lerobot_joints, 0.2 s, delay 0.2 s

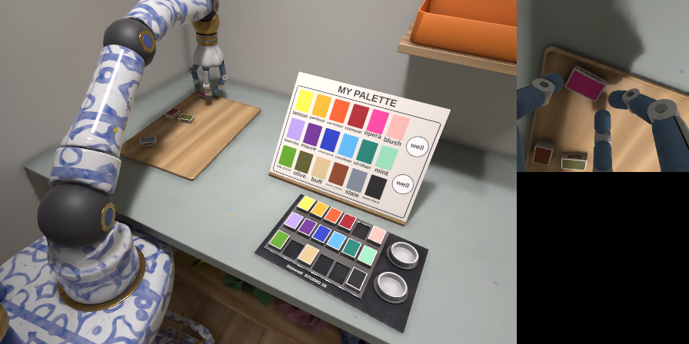R joints -17 53 -23 45 18 84 104, 668 79 41, 1 0 -100, -23 -97 0, 39, tips 0 -53 147, 13 8 146, -13 7 147. Torso joints 372. Base. Camera -199 -407 540, 72 26 -64, 37 -93 4
{"j1.pos": -16.5, "j2.pos": 52.8, "j3.pos": -23.4, "j4.pos": 45.4, "j5.pos": 18.4, "j6.pos": 83.9, "j7.pos": 103.6, "grip.pos": 28, "thumb_x.pos": 0.0, "thumb_y.pos": -52.7, "thumb_z.pos": 146.8, "index_x.pos": 12.9, "index_y.pos": 7.9, "index_z.pos": 146.3, "middle_x.pos": -13.0, "middle_y.pos": 7.1, "middle_z.pos": 147.0, "t1.pos": 372.5, "forward.pos": 0.0, "left.pos": 0.0, "turn_left.pos": 0.0}

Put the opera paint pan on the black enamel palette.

{"j1.pos": -16.5, "j2.pos": 53.5, "j3.pos": -23.3, "j4.pos": 45.2, "j5.pos": 18.5, "j6.pos": 83.4, "j7.pos": 103.6, "grip.pos": 28, "thumb_x.pos": 0.0, "thumb_y.pos": -52.7, "thumb_z.pos": 147.1, "index_x.pos": 13.0, "index_y.pos": 8.0, "index_z.pos": 146.3, "middle_x.pos": -12.8, "middle_y.pos": 6.8, "middle_z.pos": 146.9, "t1.pos": 372.5, "forward.pos": 0.0, "left.pos": 0.0, "turn_left.pos": 0.0}
